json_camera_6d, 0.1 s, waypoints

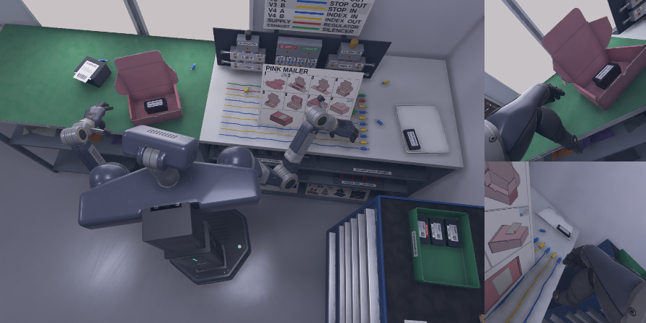R 431 -117 1314, 19 37 91, 98 -9 -17, 58, tips 15 10 124, 21 83 125, 4 83 125, -12 84 122, -28 86 109. L -586 -179 1326, 3 13 99, -6 99 -12, 96, tips 14 12 123, 21 -106 124, 4 -106 125, -12 -107 122, -28 -103 103. Base. Camera 2140, -1 -38 -92
{"right": {"position": [0.431, -0.117, 1.314], "rotation": [-0.021, -0.924, 0.382, 0.982, -0.091, -0.166], "gripper": 0.058, "thumb": [0.015, 0.010, 0.124], "index": [0.021, 0.083, 0.125], "middle": [0.004, 0.083, 0.125], "ring": [-0.012, 0.084, 0.122], "little": [-0.028, 0.086, 0.109]}, "left": {"position": [-0.586, -0.179, 1.326], "rotation": [0.998, 0.053, -0.041, -0.058, 0.991, -0.123], "gripper": 0.096, "thumb": [0.014, 0.012, 0.123], "index": [0.021, -0.106, 0.124], "middle": [0.004, -0.106, 0.125], "ring": [-0.012, -0.107, 0.122], "little": [-0.028, -0.103, 0.103]}, "base": [0.000, 0.000, 0.000]}

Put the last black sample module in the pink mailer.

{"right": {"position": [0.431, -0.117, 1.314], "rotation": [-0.031, -0.924, 0.381, 0.982, -0.099, -0.160], "gripper": 0.058, "thumb": [0.015, 0.010, 0.124], "index": [0.021, 0.084, 0.125], "middle": [0.004, 0.083, 0.125], "ring": [-0.012, 0.084, 0.122], "little": [-0.028, 0.086, 0.109]}, "left": {"position": [-0.586, -0.179, 1.326], "rotation": [0.997, 0.060, -0.043, -0.065, 0.990, -0.123], "gripper": 0.096, "thumb": [0.015, 0.011, 0.123], "index": [0.021, -0.106, 0.124], "middle": [0.004, -0.106, 0.125], "ring": [-0.013, -0.107, 0.122], "little": [-0.028, -0.104, 0.102]}, "base": [-0.016, -0.085, 0.007]}
